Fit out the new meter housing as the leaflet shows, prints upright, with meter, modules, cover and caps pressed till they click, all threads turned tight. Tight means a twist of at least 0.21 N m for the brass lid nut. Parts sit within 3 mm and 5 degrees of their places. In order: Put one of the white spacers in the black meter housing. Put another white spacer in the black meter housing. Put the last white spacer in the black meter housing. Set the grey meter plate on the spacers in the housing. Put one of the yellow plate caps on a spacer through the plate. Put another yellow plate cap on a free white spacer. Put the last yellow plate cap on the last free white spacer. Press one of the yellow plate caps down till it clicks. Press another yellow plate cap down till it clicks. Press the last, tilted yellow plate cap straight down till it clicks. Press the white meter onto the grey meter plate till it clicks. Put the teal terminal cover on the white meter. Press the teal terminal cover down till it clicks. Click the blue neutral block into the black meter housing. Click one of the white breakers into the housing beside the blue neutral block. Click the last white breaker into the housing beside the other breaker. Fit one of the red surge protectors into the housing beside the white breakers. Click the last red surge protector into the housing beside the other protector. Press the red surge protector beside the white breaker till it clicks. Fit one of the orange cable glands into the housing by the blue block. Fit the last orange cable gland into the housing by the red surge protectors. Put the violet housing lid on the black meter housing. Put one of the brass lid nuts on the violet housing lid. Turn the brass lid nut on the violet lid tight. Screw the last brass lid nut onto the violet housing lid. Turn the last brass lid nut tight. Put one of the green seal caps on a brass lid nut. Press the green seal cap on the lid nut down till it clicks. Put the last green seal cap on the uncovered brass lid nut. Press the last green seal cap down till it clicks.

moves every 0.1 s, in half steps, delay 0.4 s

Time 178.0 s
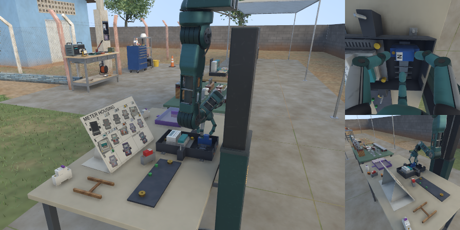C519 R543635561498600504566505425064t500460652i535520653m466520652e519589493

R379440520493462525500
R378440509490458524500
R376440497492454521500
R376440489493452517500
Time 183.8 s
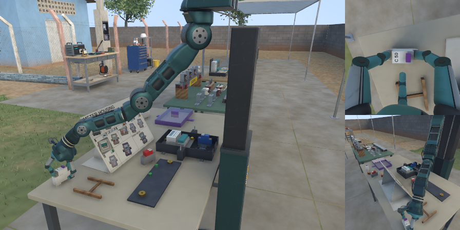C519 R377646476476596515587514547064t500460652i535520653m466520652e466567487

Rt500518492i476486488m521488489
R500492500t500519492i476486488
R498478499t500521492i475486488m512493494
R494454502m504498500
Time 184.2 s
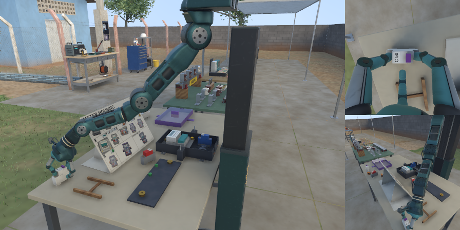C519 R377646476476596515587514547048t500467653i529517653m475515652e466567487

R493426504498502501500t500520493
R490400516495504506500
R486382529492506509500
R482372545488506514500
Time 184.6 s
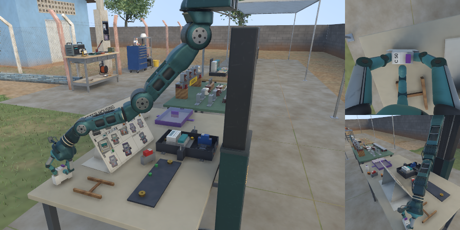C519 R377643476476596515587514547031t500468652i528516652m494503642e468569488

R483372555486506517500
R490376565487506519500
R500382571489504520500
R513388578492504521500
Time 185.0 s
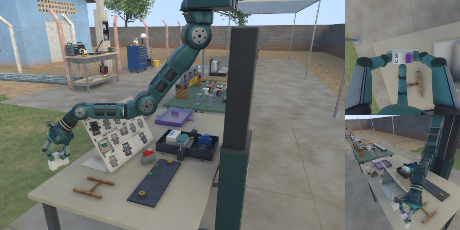C519 R374620480472595511588520544031t500468652i528516652m494503644e472572492

R523394585494504523500
R536402592498504521500
R547416595501504518500
R559428599505504517500
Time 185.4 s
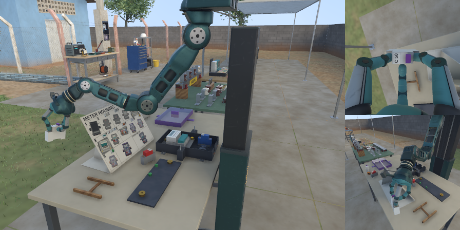C519 R373594494459591504585537538031t500468652i528516652m494503644e473573500

R568440603508504514500
R576454602512506511500
R582464601514508511500
R590476598515508508500
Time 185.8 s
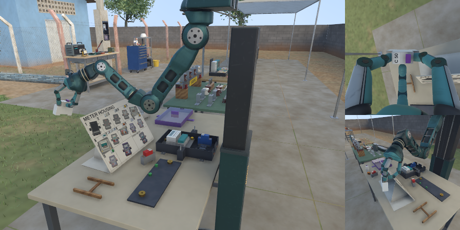C519 R381574514445584504579550535031t500468652i528516652m494503644e478576509

R596486597516510504500
R601496593517512501500
R603502588518512499500
R608508583517514495500
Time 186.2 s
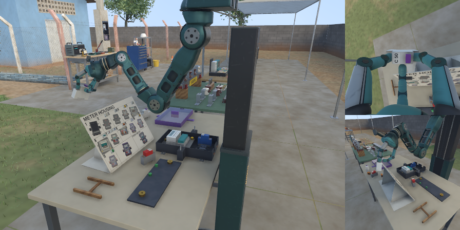C519 R398564537438577514576554536031t500468652i528516652m494503644e487579517

R612514575515516494500
R615520570512516492500
R617526563512518490500
R621532556509520489500
